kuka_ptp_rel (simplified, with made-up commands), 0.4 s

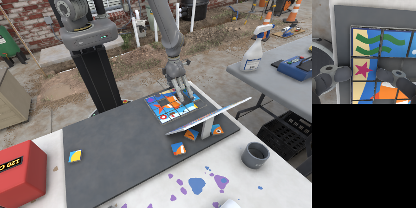R joints -45 52 -6 103 0 25 31, 487 334 26, 7 0 -100, 100 -5 7, 43, tips 0 -34 158, 30 121 160, 0 32 160, -30 123 158. Torso joints 812. Base. Camera 1075 -62 590, -66 30 -69, 48 87 -8

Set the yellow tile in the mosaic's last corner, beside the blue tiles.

PTP_REL {A1 -0.17, A2 -1.40, A3 -0.20, A4 0.56, A5 -0.33, A6 0.97, A7 -0.22}
GRIP(49.4)
SET_thumb({thumb_x 0.0, thumb_y -3.9, thumb_z 0.9})
SET_index({index_x 0.0, index_y 2.0, index_z -1.2})
SET_middle({middle_x 0.0, middle_y 2.9, middle_z 1.1})
SET_ring({ring_x 0.0, ring_y 0.7, ring_z -1.1})
